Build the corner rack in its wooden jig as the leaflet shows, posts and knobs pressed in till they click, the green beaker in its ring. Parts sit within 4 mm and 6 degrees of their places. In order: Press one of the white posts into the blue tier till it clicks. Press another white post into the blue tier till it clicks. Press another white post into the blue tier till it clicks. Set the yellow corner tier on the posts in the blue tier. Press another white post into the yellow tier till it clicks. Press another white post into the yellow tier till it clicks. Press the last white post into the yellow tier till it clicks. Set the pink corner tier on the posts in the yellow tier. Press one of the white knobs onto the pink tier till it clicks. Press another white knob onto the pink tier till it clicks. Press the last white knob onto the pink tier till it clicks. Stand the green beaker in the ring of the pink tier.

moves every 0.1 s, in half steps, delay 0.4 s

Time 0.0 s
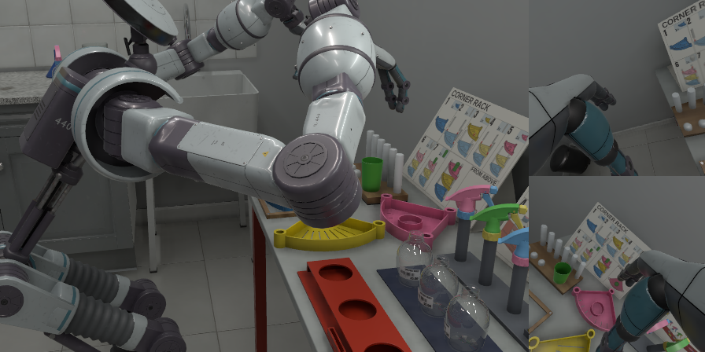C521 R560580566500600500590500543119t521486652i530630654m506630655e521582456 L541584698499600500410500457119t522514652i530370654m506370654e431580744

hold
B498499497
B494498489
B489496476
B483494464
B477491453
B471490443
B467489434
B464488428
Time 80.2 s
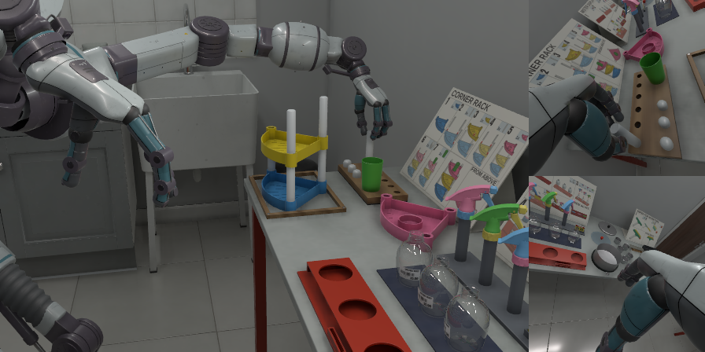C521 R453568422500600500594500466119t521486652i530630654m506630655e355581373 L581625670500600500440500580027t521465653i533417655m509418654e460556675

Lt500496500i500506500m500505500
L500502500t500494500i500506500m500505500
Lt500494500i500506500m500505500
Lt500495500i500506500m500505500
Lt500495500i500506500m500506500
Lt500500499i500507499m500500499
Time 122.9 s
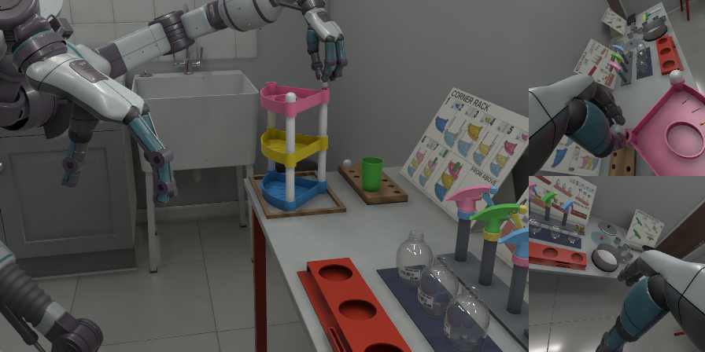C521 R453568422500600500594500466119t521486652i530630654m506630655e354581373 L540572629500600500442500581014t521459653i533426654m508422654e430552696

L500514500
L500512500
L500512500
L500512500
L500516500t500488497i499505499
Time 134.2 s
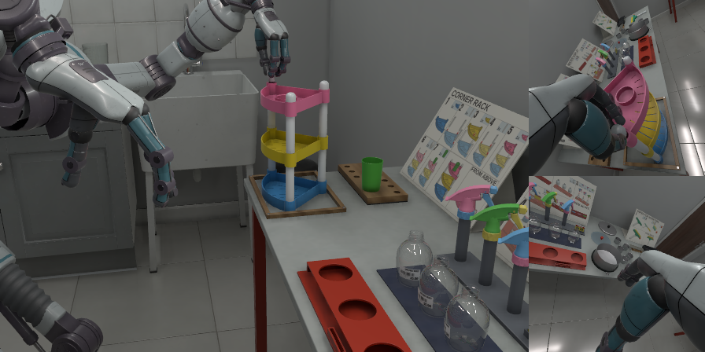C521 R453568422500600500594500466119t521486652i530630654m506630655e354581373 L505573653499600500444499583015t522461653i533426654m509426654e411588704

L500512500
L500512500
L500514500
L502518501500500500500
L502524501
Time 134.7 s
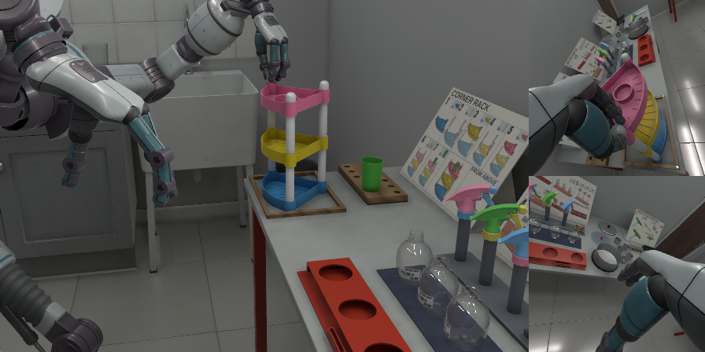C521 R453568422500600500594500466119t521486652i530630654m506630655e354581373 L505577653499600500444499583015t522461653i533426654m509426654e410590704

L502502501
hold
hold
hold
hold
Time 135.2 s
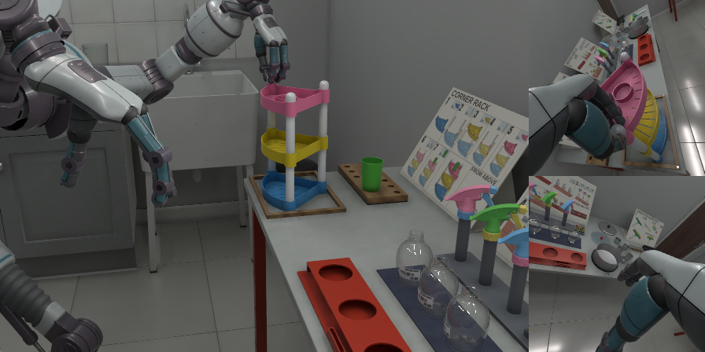C521 R452568422500600500594500466119t521486652i530630654m506630655e354581373 L505577653500600500444500583014t522461653i533427654m509426654e410591704

hold
Lt501489497i499505498m499505498
L502500501t500497500i500501500m500501500
Lt500501500i500499500m500499500
hold
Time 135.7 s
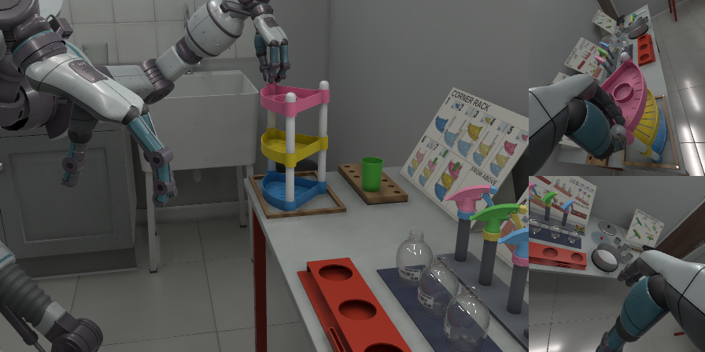C521 R453568422500600500594500466119t521486652i530630654m506630655e354581373 L505577653500600500444500583016t522462653i533426654m509426654e410591704

Lt500501500i500499500m500499500
Li500499500m500499500
Lt500503500i500496500m500496500
Lt500508500i500490500m500489500
Lt500507500m500491500
Lt500503500
Lm500499500
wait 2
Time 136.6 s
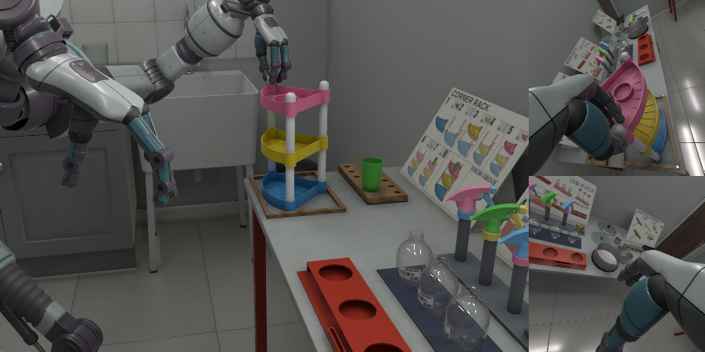C521 R453568422500600500594500466119t521486652i530630654m506630655e354581373 L505577653500600500444500583026t522467653i533421654m509420654e410591704

hold
L500474500t499503500i500497500m500497500
L507450497t499506500i500494500m500494500
L533444485500506500500t500509500i500491500m500491500
L565460470500510500500t500511500i500489500m500489500
L591480459500512500500t500511500i500489500m500489500
L601494454501512498500t500511500i500489500m500489500
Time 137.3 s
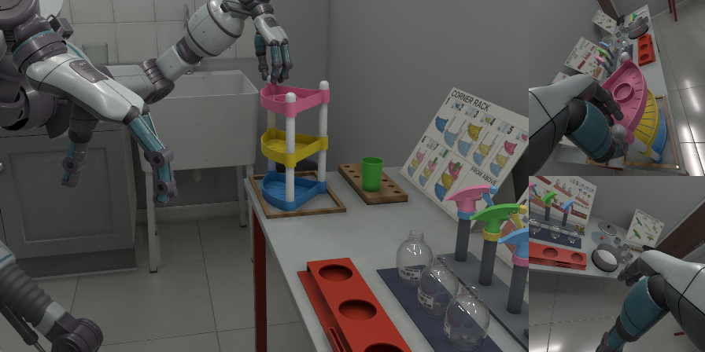C521 R453568422500600500594500466119t521486652i530630654m506630655e354581373 L505574653500600500444500583038t522471653i533413654m509413654e412587704

L605500451501512498500t500509500i500491500m500491500
L605502451499514497500
L604512453499514497500e565412455
L601530454499512497500
L589556458499514497500
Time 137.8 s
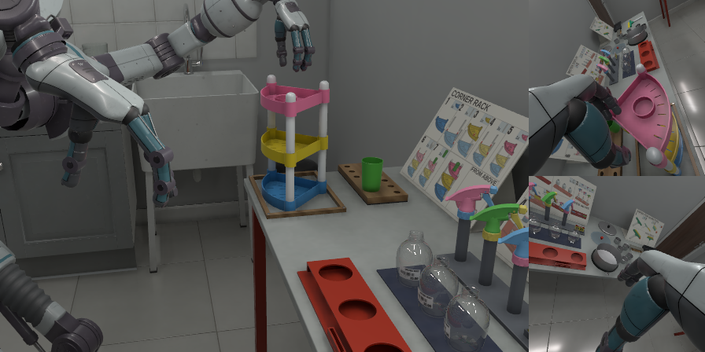C521 R453568422500600500594500466119t521486652i530630654m506630655e354581373 L522567645499600500451499587067t521485653i534398654m509398654e422568702

L575578466499514497500
L563594473499514497500
L557600476499514497500
L552604476502514497500
L551604477501512498500
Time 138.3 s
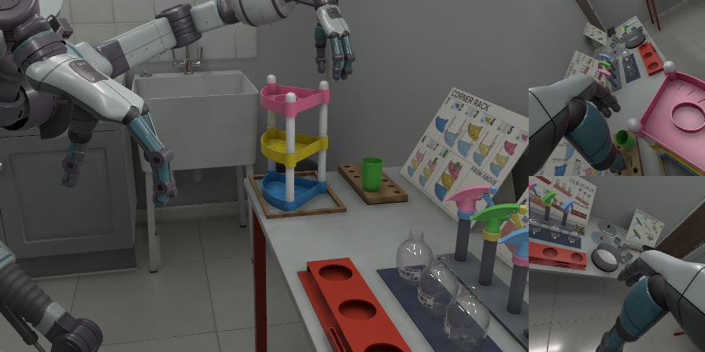C521 R453568422500600500594500466119t521486652i530630654m506630655e354581373 L547572633499600500462500592078t521491653i534393654m509393654e438546690

L551604477501512498500
L551602477499512497500
L547594477499514497500
L542584481499512497500
L529568487501508498500
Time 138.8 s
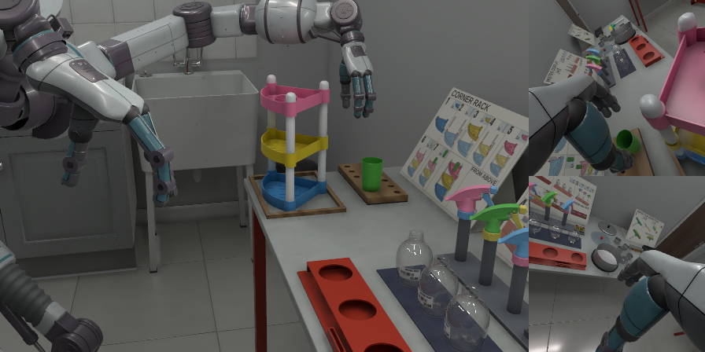C521 R453568422500600500594500466119t521486652i530630654m506630655e354581373 L563599625499600500475500597078t521491653i534393654m509393654e455546677

L513552494
L504526498
L500508500
hold
hold
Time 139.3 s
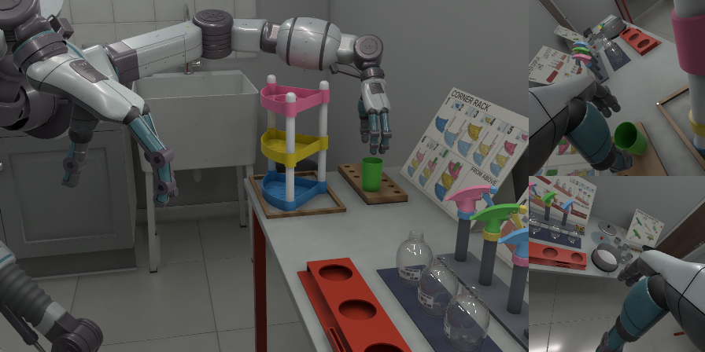C521 R453568422500600500594500466119t521486652i530630654m506630655e354581373 L573619621500600500484500599078t521491653i534393654m509393654e465551668

L500512493i500501500m500501500
L498526487
L497534489499500502500t500499500
L500534496t500499500
L500532500
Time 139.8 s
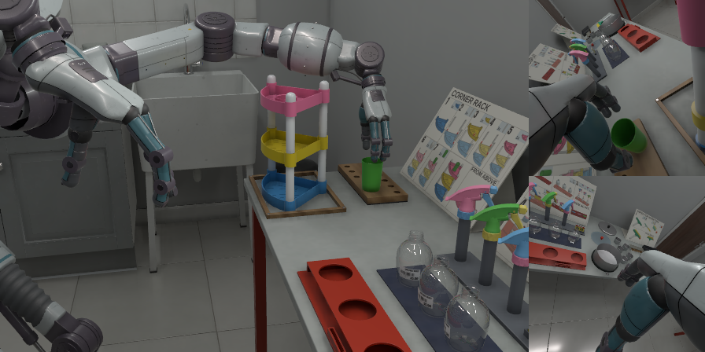C521 R453568422500600500594500466119t521486652i530630654m506630655e354581373 L573623620501600500484500599078t521491653i534393654m509393654e466552667

L500530500
L499518502
hold
hold
Lt500498500i500502500m500502500
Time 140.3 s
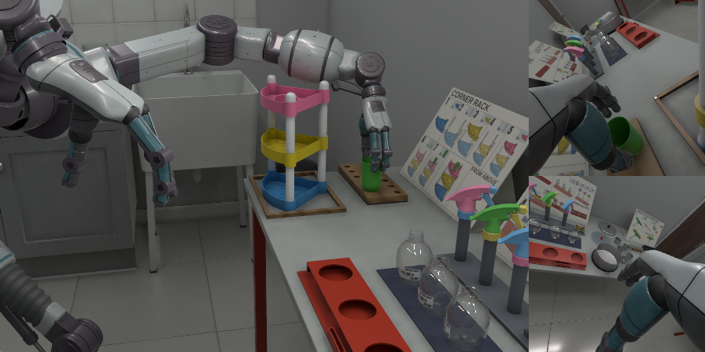C521 R453568422500600500594500466119t521486652i530630654m506630655e354581373 L573631619500600500484500599077t521490653i533394654m509393654e467555667

Lt500495500i500505500m500505500
Lt500495500i500505500
Lt500495500i500505500m500505500
Lt500496500i500505500m500505500
Lt500496500i500505500m500505500
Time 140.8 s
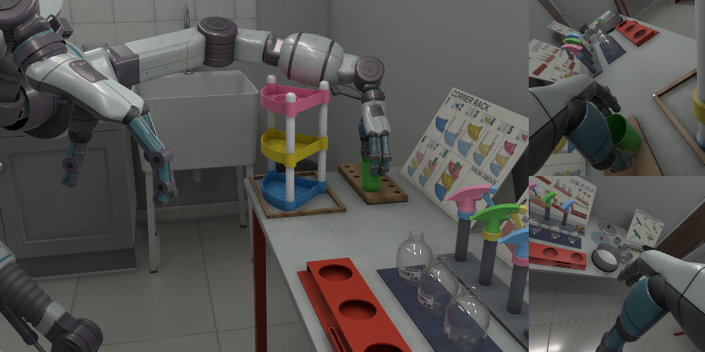C521 R453568422500600500594500466119t521486652i530630654m506630655e354581373 L573632619500600500484500599075t521490653i533395654m509394654e467555667

Lt500496500i500505500m500505500
Lt500496500i500505500m500505500
Lt500496500i500505500m500505500
Lt500496500i500505500m500505500
Lt500501500i500505500m500501500
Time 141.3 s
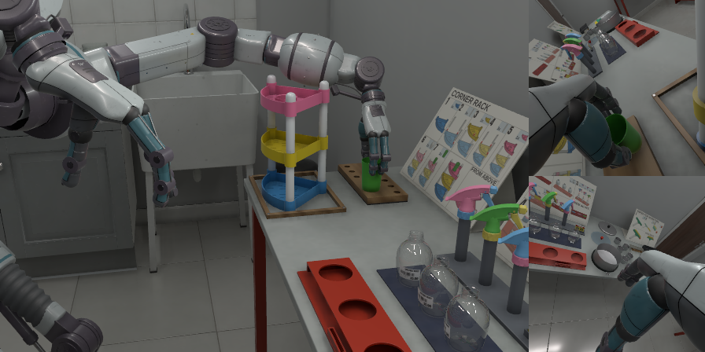C521 R453568422500600500594500466119t521486652i530630654m506630655e354581373 L573632619500600500484500599058t522482653i533404654m509403654e467555667

Li500501500m500499500
Lt500496500m500502500
Lt501490499i500501500m500504499
Lt501487498i500504499m500506498
hold
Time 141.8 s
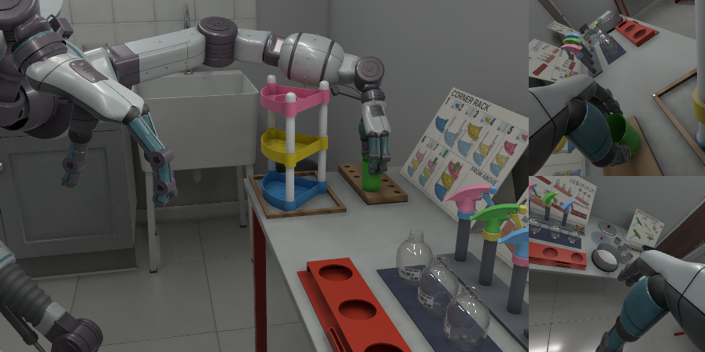C521 R453568422500600500594500466119t521486652i530630654m506630655e354581373 L573632619500600500484500599053t521482653i534410655m509407655e467555667

Lt500489499i499506499m500507499
hold
hold
L500476500
L498448499
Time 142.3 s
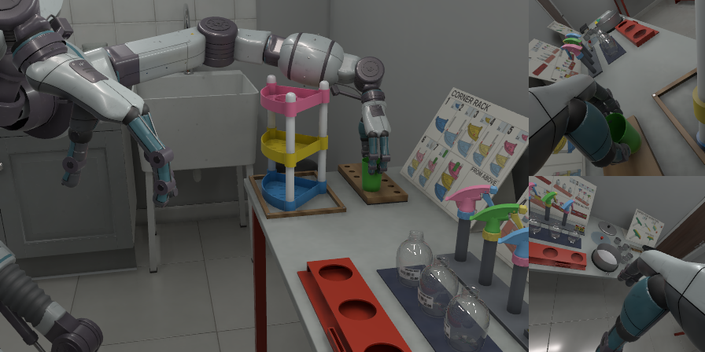C521 R453568422500600500594500466119t521486652i530630654m506630655e354581373 L573632619500600500484500599049t522478653i534409654m509408654e467555667

L491420499
L483406501
L476396502
L470394503
L466394502
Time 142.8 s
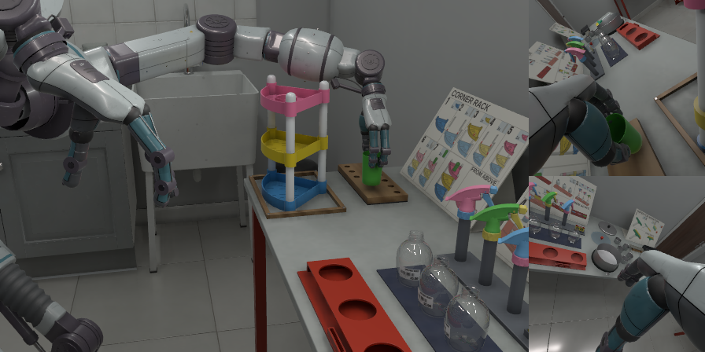C521 R453568422500600500594500466119t521486652i530630654m506630655e354581373 L573626619500600500484500599049t521479653i533410654m509408655e466554667

L466394502
L466394502
L466394502
L468394502
L468394502
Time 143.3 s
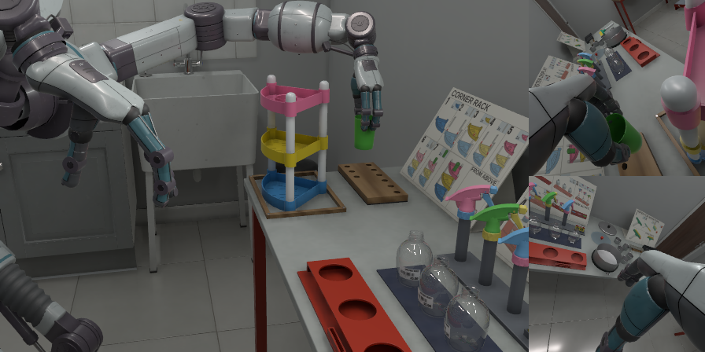C521 R453568422500600500594500466119t521486652i530630654m506630655e354581373 L565597619501600500484500599049t521479653i533410654m509408655e457543674

L466394502
L461396502
L444410503
L425428504499500502500
L406456508
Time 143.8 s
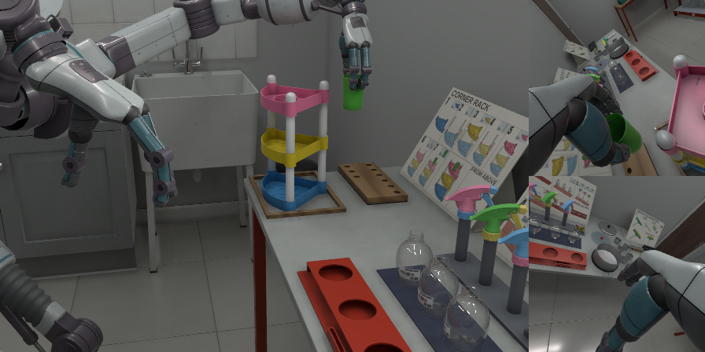C521 R453568422500600500594500466119t521486652i530630654m506630655e354581373 L556569620500600500484500599049t521479653i533410654m509408655e451536677

L396480509
L392504509
L393516507
L405532505
L425544504
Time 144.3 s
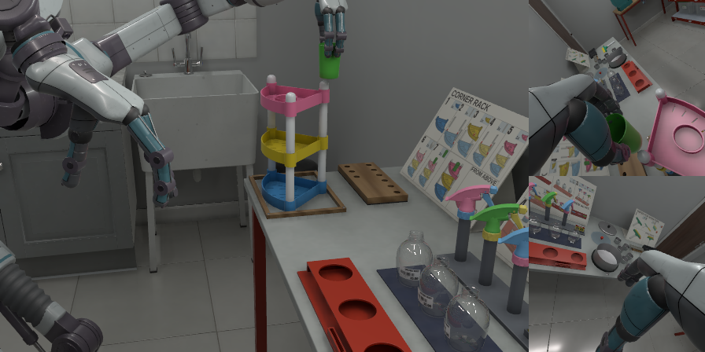C521 R453568422500600500594500466119t521486652i530630654m506630655e354581373 L536553622501600500484500599049t521479653i533410654m509408655e439538687

L457548502
L481544500
L496528500
L498512499
hold
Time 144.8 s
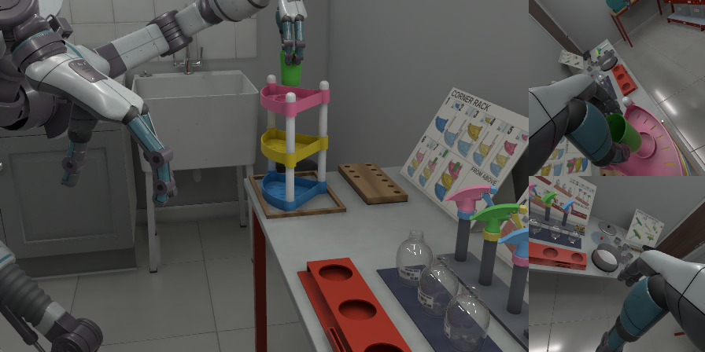C521 R453568422500600500594500466119t521486652i530630654m506630655e354581373 L515561624501600500483500599049t521479653i533410654m509408655e427555698

hold
hold
L499502502
L497504501
L497506501
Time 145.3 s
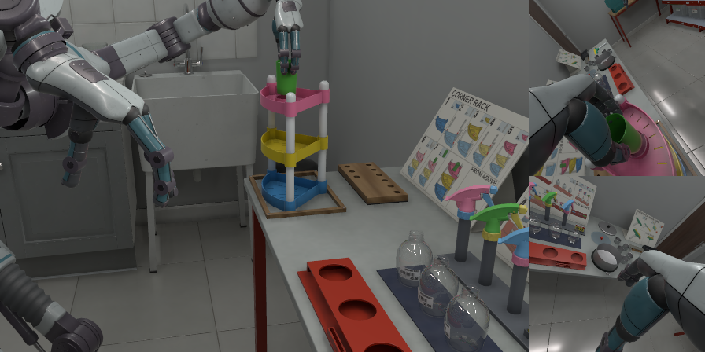C521 R453568422500600500594500466119t521486652i530630654m506630655e354581373 L514565623500600500484500599049t521479653i533410654m509408655e426558699

L498510499
L500512500
L500512500
L500512500
L500512500
L500512500
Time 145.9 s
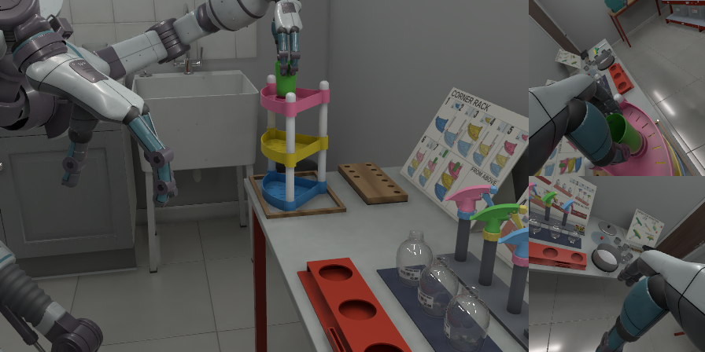C521 R453568422500600500594500466119t521486652i530630654m506630655e354581373 L514566623500600500484500599049t521479653i533410654m509408655e426559699

L500512500
L500512500
L499512502
L500512500
L500512500
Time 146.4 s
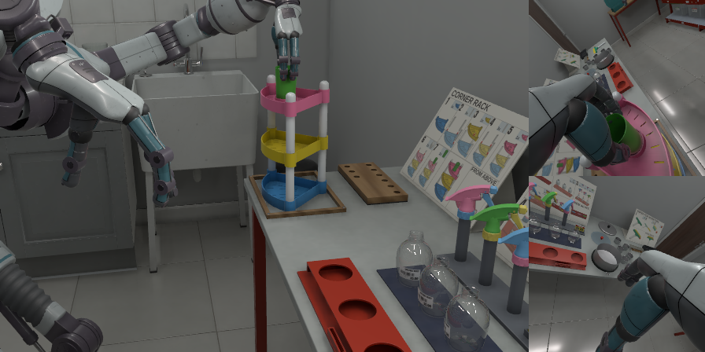C521 R453568422500600500594500466119t521486652i530630654m506630655e354581373 L514569623500600500484500599049t521479653i533410654m509408655e425560700

L500500500
L502498501
hold
hold
hold
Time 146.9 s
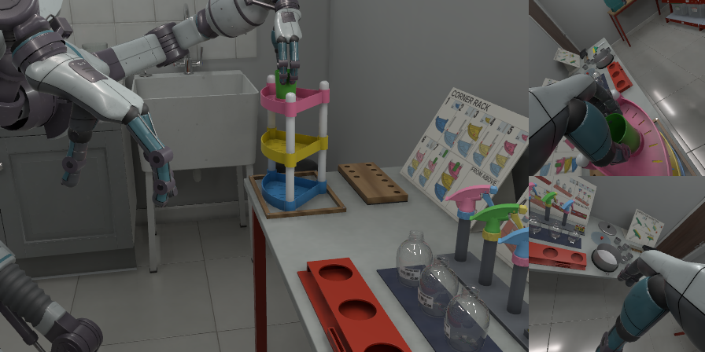C521 R452568422500600500594500466119t521486652i530630654m506630655e354581373 L514571624500600500484500599049t521479653i533410654m509409655e425562700

hold
Lt501493499i500503500m500504499
Lt500499500i500501500m500501500
Lt500501500i500499500m500499500
hold
Lt500501500i500499500m500499500
Li500499500m500499500
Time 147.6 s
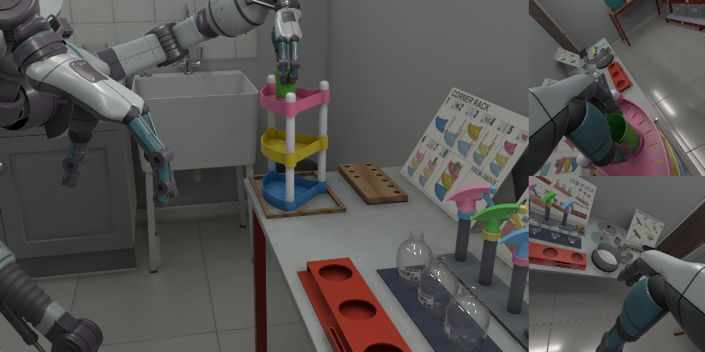C521 R453568422500600500594500466119t521486652i530630654m506630655e354581373 L514571624500600500484500599050t522479653i534410655m509408655e425561700

Lt500504500i500496500m500495500
Lt500507500i500491500m500491500
Lt500509500i500488500m500489500
Lt500507500i500490500m500491500
Lt500503500i500494500
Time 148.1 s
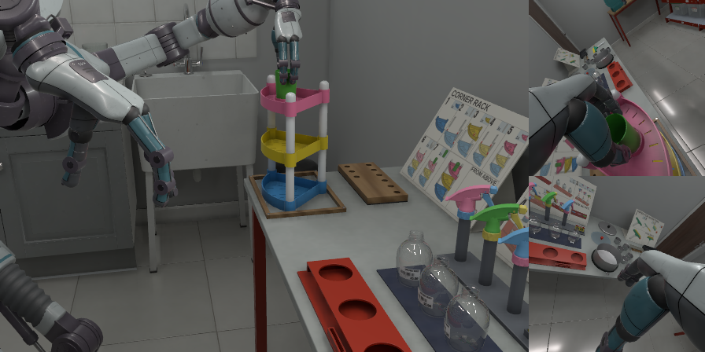C521 R453568422500600500594500466119t521486652i530630654m506630655e354581373 L514571624500600500484500599054t521481653i534408655m509406655e425561700

hold
hold
hold
hold
hold
L500476500t500503500i500497500m500498500
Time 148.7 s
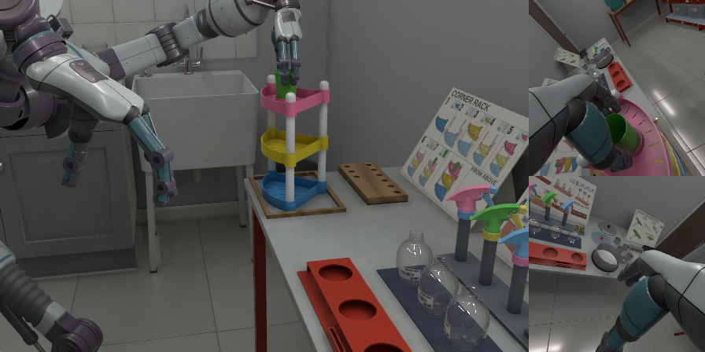C521 R453568422500600500594500466119t521486652i530630654m506630655e354581373 L514571624500600500484500599076t521490653i534394655m509393655e425561700

L499452502t500505500i500495500m500496500
L498432511500496500500t500504500
L495434527500492500500
L490454559500480500500
L485480587500470500500
L483496604500466500500
L482498606500466500500
